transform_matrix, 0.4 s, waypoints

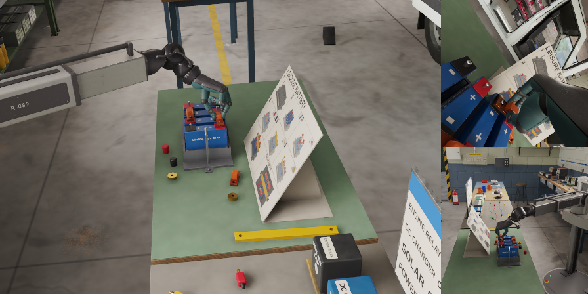R 813 -24 142, -4 -33 -94, 93 -36 9, 10, tips 14 34 122, 23 59 122, 5 59 122, -8 29 64, -17 31 56. Base. Camera 160 -1337 949, 38 76 -54, 88 -47 -5
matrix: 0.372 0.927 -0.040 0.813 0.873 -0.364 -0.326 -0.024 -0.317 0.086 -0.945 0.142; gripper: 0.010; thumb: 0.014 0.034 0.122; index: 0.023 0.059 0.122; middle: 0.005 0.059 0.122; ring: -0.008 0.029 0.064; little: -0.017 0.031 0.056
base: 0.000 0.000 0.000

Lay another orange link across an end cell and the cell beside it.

matrix: 0.371 0.928 -0.044 0.812 0.875 -0.365 -0.318 -0.026 -0.311 0.080 -0.947 0.124; gripper: 0.000; thumb: 0.018 0.059 0.111; index: 0.022 0.048 0.119; middle: 0.005 0.047 0.117; ring: -0.008 0.028 0.064; little: -0.017 0.031 0.058
